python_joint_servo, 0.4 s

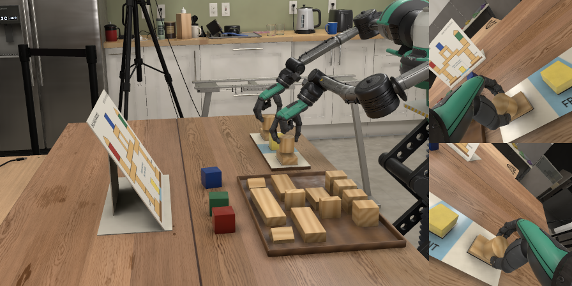R joints 74 93 -94 104 68 -29 25, 453 -464 89, 0 0 -100, 100 -1 0, 44, tips 15 16 124, 24 74 125, 6 76 125, -10 43 56, -22 42 51. L joints 66 -4 -86 82 22 -87 84, 455 -167 88, 0 0 -100, -100 1 0, 44, tips 15 -16 124, 24 -74 126, 7 -75 125, -10 -42 56, -22 -41 51. Torso joints 257. Base. Camera 872 1543 580, -10 -96 -28, -99 11 -2
right.servo_j([1.288, 1.622, -1.636, 1.821, 1.186, -0.506, 0.441])
right.gripper.move(0.044)
right.move_thumb(0.015, 0.016, 0.124)
right.move_index(0.024, 0.074, 0.125)
right.move_middle(0.006, 0.076, 0.125)
right.move_ring(-0.010, 0.043, 0.056)
right.move_little(-0.022, 0.042, 0.051)
left.servo_j([1.151, -0.065, -1.500, 1.431, 0.389, -1.526, 1.467])
left.gripper.move(0.044)
left.move_thumb(0.015, -0.016, 0.124)
left.move_index(0.024, -0.074, 0.126)
left.move_middle(0.007, -0.075, 0.125)
left.move_ring(-0.010, -0.042, 0.056)
left.move_little(-0.022, -0.041, 0.051)
torso.move(0.257)
base.move(0.000, 0.000, 0.000)

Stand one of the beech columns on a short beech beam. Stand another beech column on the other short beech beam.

right.servo_j([1.275, 1.605, -1.644, 1.800, 1.190, -0.486, 0.443])
right.gripper.move(0.047)
right.move_thumb(0.015, 0.014, 0.125)
right.move_index(0.024, 0.076, 0.125)
right.move_middle(0.006, 0.077, 0.125)
right.move_little(-0.021, 0.041, 0.051)
left.servo_j([1.140, -0.069, -1.505, 1.411, 0.382, -1.508, 1.466])
left.gripper.move(0.047)
left.move_thumb(0.015, -0.015, 0.124)
left.move_index(0.024, -0.077, 0.126)
left.move_middle(0.007, -0.078, 0.125)
left.move_little(-0.021, -0.041, 0.051)
